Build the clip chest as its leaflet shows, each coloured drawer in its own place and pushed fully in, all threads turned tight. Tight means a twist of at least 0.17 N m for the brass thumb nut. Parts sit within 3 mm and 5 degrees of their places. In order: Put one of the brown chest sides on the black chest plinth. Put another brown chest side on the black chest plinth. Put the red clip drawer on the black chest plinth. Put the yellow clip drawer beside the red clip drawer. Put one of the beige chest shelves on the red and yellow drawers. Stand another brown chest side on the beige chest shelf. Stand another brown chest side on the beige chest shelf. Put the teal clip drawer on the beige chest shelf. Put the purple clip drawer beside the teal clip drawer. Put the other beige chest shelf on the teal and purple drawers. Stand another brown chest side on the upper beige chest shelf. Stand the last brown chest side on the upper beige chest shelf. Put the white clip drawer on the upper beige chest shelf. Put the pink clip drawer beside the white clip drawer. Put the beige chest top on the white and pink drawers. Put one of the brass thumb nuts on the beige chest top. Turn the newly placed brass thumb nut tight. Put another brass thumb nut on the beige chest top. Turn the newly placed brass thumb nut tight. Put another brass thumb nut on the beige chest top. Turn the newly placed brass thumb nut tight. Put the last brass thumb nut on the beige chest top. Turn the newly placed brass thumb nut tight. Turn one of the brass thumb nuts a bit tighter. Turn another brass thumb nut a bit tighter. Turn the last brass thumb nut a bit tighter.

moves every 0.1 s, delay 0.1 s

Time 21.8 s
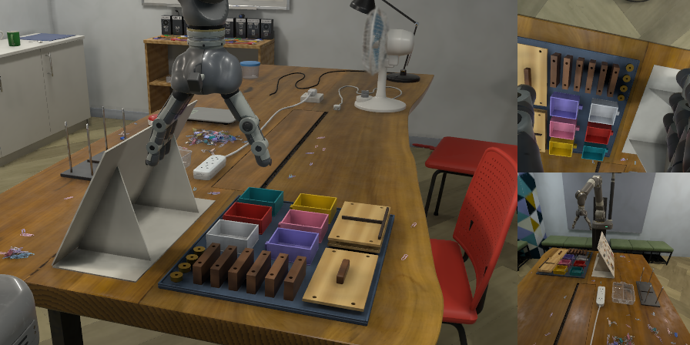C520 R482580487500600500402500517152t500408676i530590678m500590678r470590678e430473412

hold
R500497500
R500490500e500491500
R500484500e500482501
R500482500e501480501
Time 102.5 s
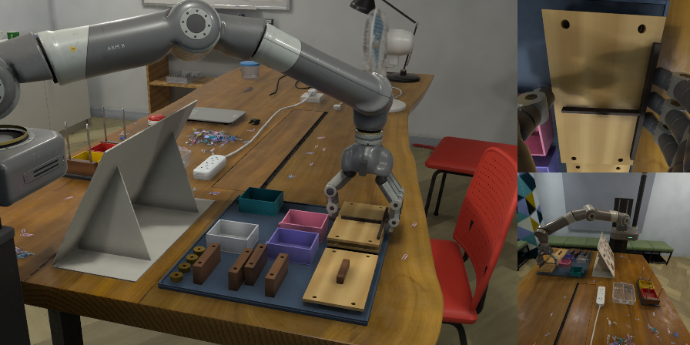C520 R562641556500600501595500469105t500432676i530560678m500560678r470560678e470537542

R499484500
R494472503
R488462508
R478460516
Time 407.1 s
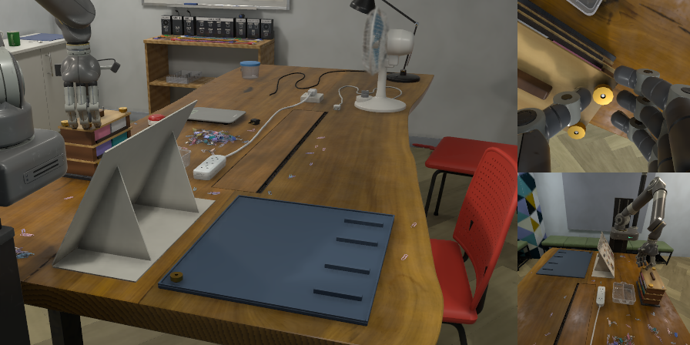C520 R386609642501600500536500407030t500472676i530522677m500526678r470523677e353484567

R500500500500449501500
R501499500500449500500
R500499500500449500500
R500500500500449500500
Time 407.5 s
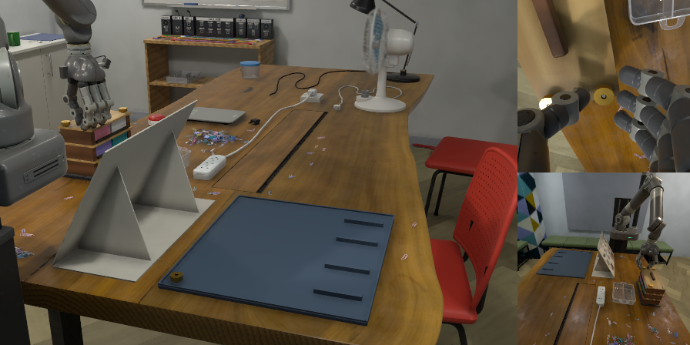C520 R386609642500600500592500461030t500472676i530525678m500526678r470525678e362480566

R500500500500449500500
R500500499500449500500
R500499499500448500500
R500499500499448500500
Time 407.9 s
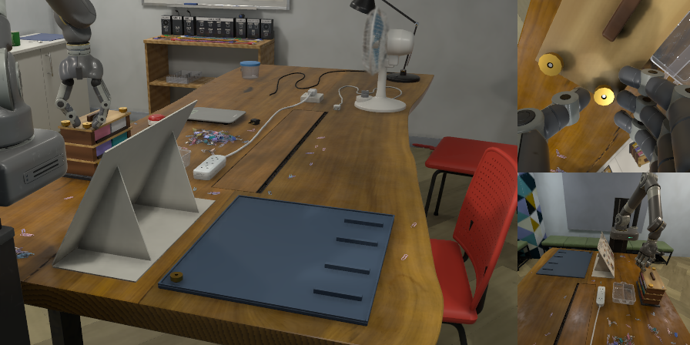C520 R386609642500600500596499529030t500472676i530525678m500526678r470525678e368478565

R500500500499449500500
R500500500500449501500
R501500500500449501500
R501500500500449500500
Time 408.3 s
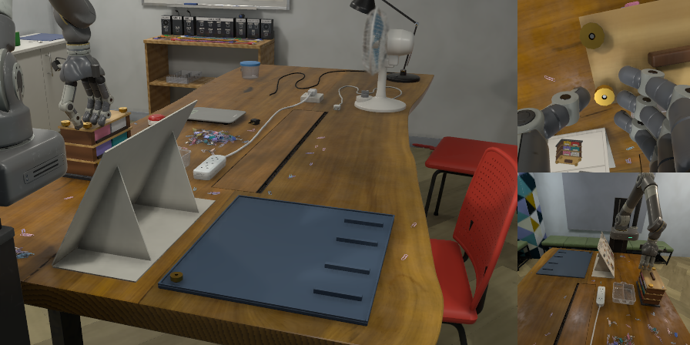C520 R386608642500600500537500593030t500472676i530525678m500526678r470525678e378477565

R500500500500449500500
R500500500500449500500
R500500500500449500500
R500500500499448500500
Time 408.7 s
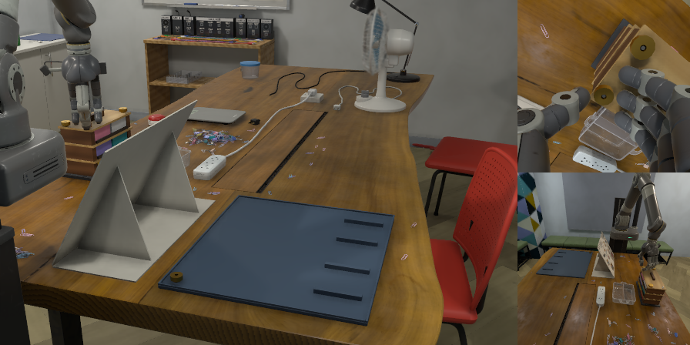C520 R386608642500600501460500591030t500472676i530525678m500526678r470525678e384477565

R500500500499448500500e511501500
R500500500500449500500
R500500499500449500500
R501500500500449500500
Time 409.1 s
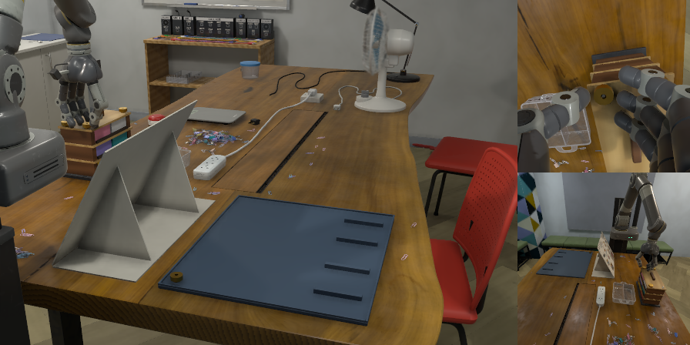C520 R386608642500600500406500535030t500472676i530525678m500526678r470525678e390477565

R500500500500448500500
R500500500500448500500
R500500500500449500500
R500500500500449500500
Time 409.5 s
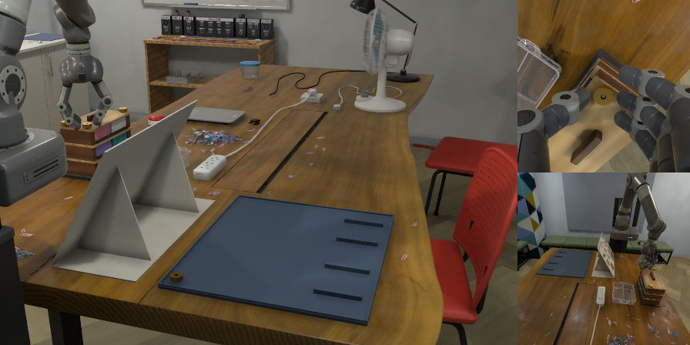C520 R386609642500600500410501457030t500472676i530525678m500526678r470525678e397478564

R500500500499450500500
R500500500499456500500
R500500500500464500500
R500501500500473500500
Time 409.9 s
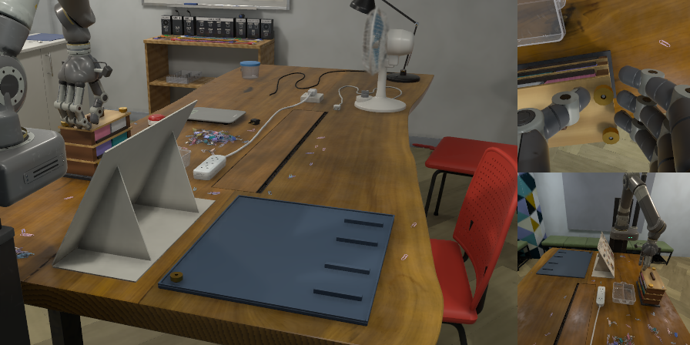C520 R386609642500600500460500408030t500472676i530525678m500526678r470525678e402480565

R500502500500481500500
R500501500500490500500
hold
hold
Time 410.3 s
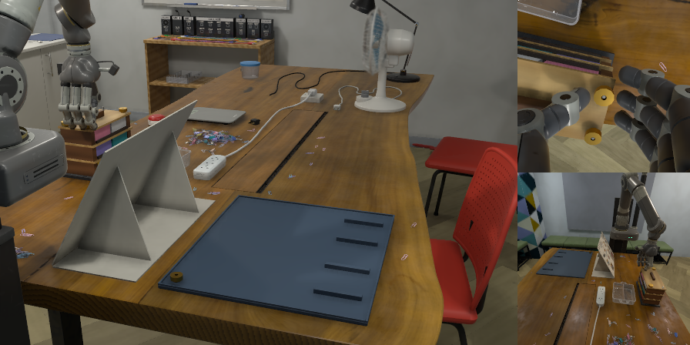C520 R386609642501600500484500401030t500472676i530525678m500526678r470525678e404480565

hold
R500500500500502500500t500505500i500497501m500495500r500495500
R500500500500505500500t500506500i500496501m500494500
R500500500500514500500i500495500r500494500
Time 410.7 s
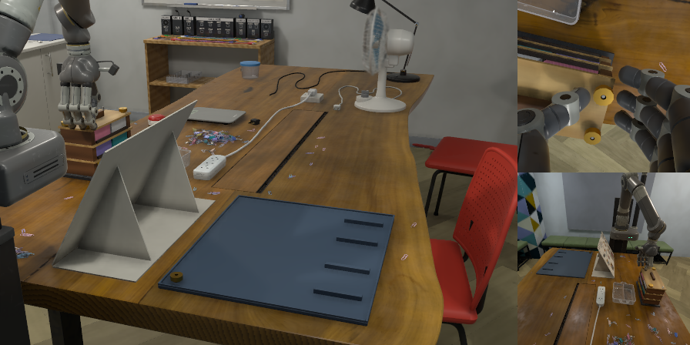C520 R386609642501600500482500402029t500472676i530525678m500525678r470525678e404480565

R500500500500524500500i500498500m500499500r500499500
R500500500500534500500t500504498i500498499m500498499r500498499
R500500500500542500500t500507497i500497498m500496498r500497498
R500500500500548500500t500509496i500496498m500495498r500496498
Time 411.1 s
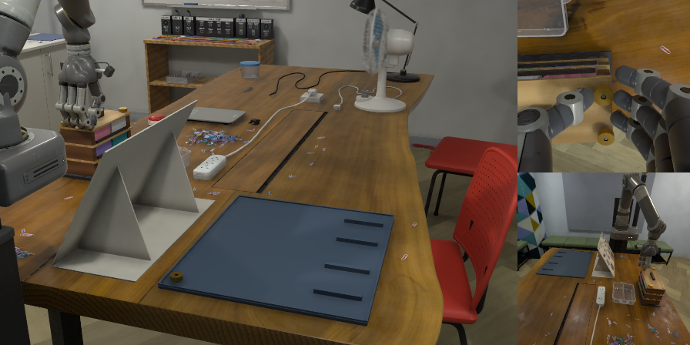C520 R386609642500600500443500418020t500477676i530520678m500521678r470520678e400479565

R500500499501550500500e483495499
R500500499501551500500i500497500m500494499r500498500
R500499499500551500500m500494498
R500499499500551500500r500499500
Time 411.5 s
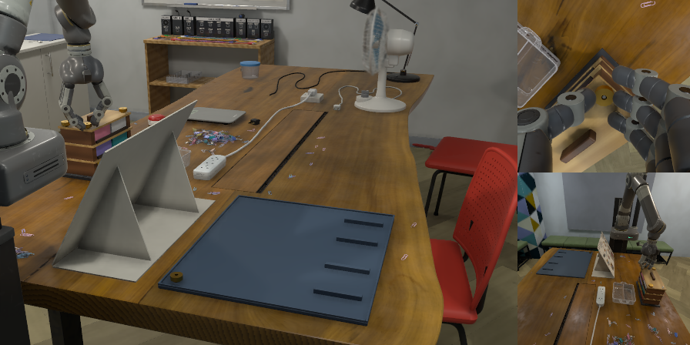C520 R386609642500600500402500482019t500479675i530517677m500521678r470516676e393478565

R499500499500552500500t500507498m500493498r500499500
R499500500500552500500
R499499500500551500500
R499499500500551500500t500507498r500499500
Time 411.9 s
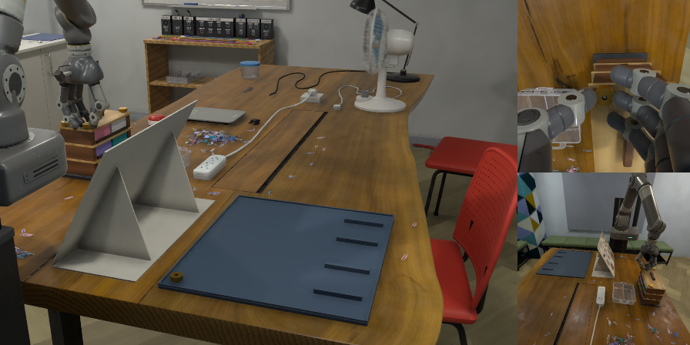C520 R386609642500600500413500549018t500479675i530516677m500521678r470515677e388477565

R499500500500551500500i500499500
R500500500500551500500m500492498
R500500500500551500500t500508498
R499500500500551500500
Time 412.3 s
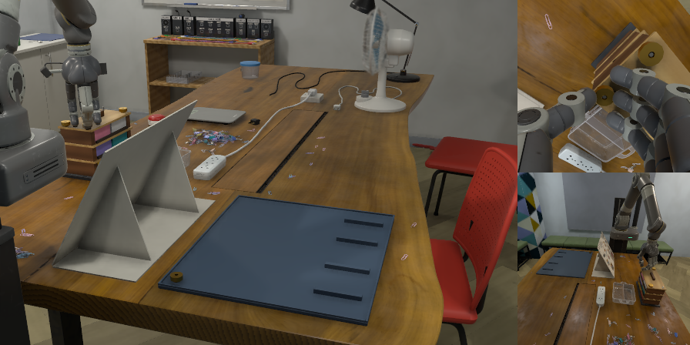C520 R386609641500600500483500599018t500480675i530515677m500521678r470515677e381477565

R500500500501551500500r500499500e481501500
R500500501501551500500i500499500m500491497
R500500501500551500500t500507498
R500500501500551500500t500506498
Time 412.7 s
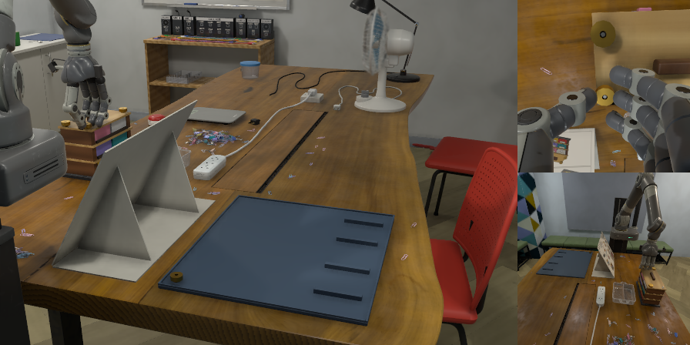C520 R386609641500600500550500586018t500480675i530515677m500521679r470514676e375478565

R500500500500551499500i500501500r500501500
R501500500500551499500t500505498m500493498
R501500500500551500500
R501500500500552500500t500504499
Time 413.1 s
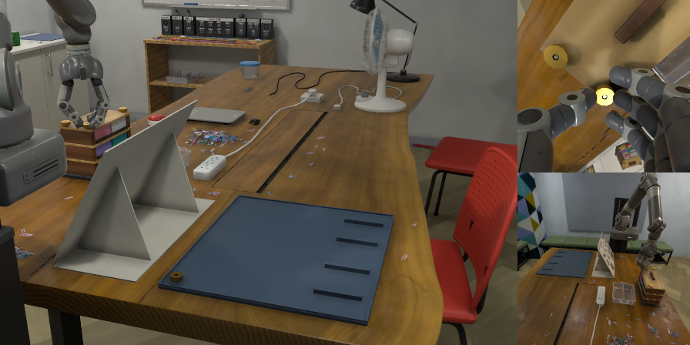C520 R386609642500600500597500525018t500480676i530515677m500521678r470514676e367479566

R501500500500552500500t500505498
R500500500500551500500t500506498m500493498
R500500499500551499500
R501500499500551499500
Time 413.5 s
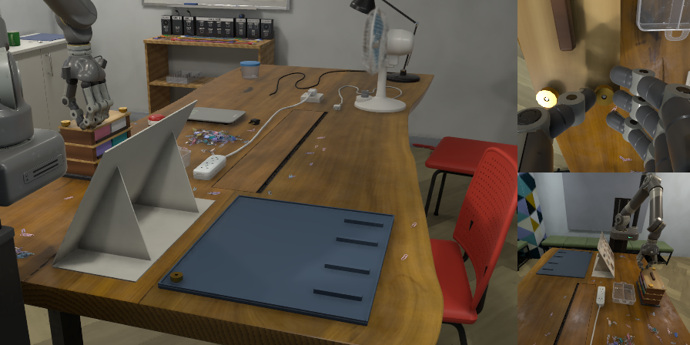C520 R386609642500600500580500440018t500479676i530515677m500521679r470515677e357482567

R500500499500551500500
R500500499500551500500
R500500499500551500500
R500500499500551500500
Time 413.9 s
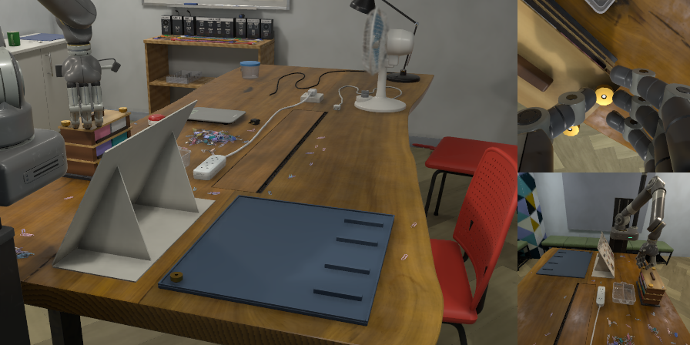C520 R386609642500600500514500401018t500479676i530515677m500521679r470515677e348487568

R500500499500550500500
R500500499500541500500
R500500499499529500500
R500500499499515500500
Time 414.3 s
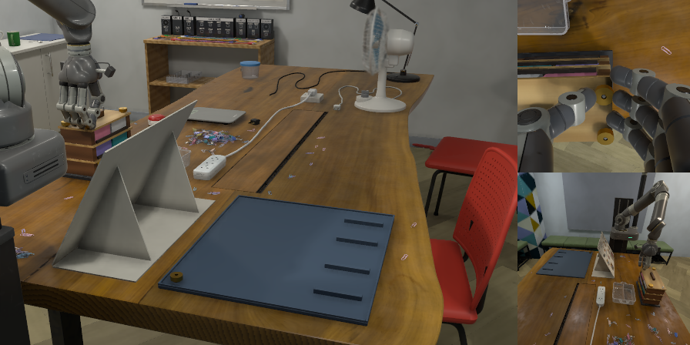C520 R386609642500600501448501414018t500479676i530515677m500520679r470515677e339492569

R500500499500505500500
R500500499
hold
R500500499499498500500t500504498m500495498
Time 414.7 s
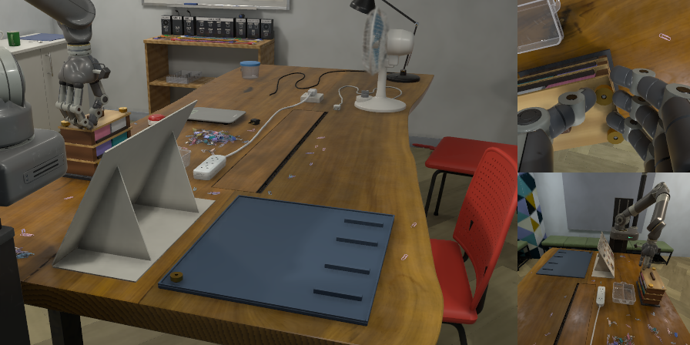C520 R386609642500600501440500420018t500479676i530515677m500521679r470515677e338493569

R500499499500494500500t500501499m500498499
R500498499500489500500t500499500i500501500m500501500r500501500
R500498499500478500500t500498500i500503500m500502500r500503500
R500499500500467500500t500497500i500504500m500504500r500504500
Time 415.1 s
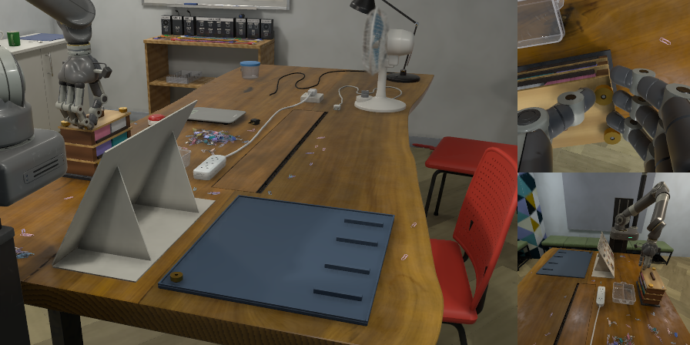C520 R386609641500600500451500413019t500478676i530516677m500521678r470515677e341491568

R500500500500458500500t500496500i500505500m500505500r500505500
R500500500500452500500t500494500i500507501r500507501
R500500500500449500500i500506501r500506501
R500499500500449500500t500498500r500505501
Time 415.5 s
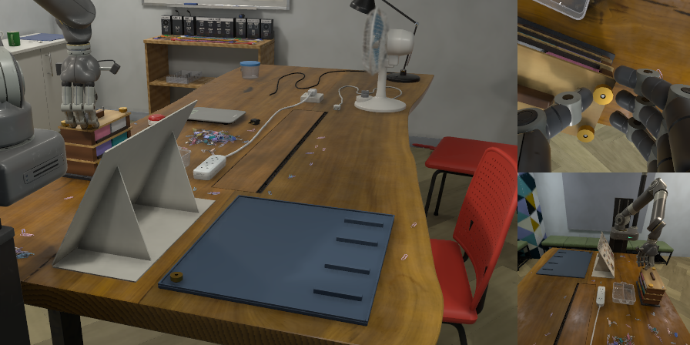C520 R386609641500600500516500401029t500473676i530522677m500525678r470521677e350485567

R500499500500449500500
R500500500500451500500
R500500500500457500500
R500500500500464500500i500501501
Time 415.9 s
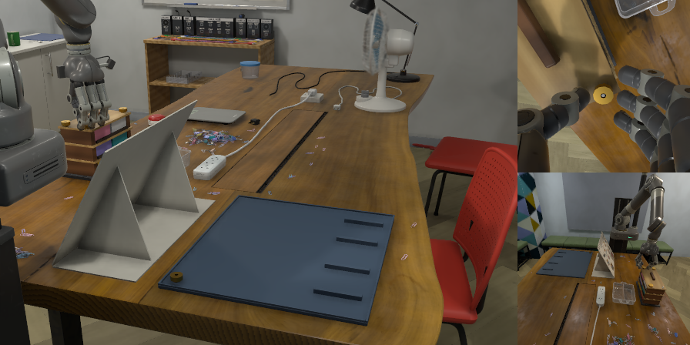C520 R386609641500600500575500434030t500472676i530524678m500526678r470525678e357482566

R500501500500473500500i500501500
R500501500500481500500i500501500
R500500500500490500500
R501500500500497500500
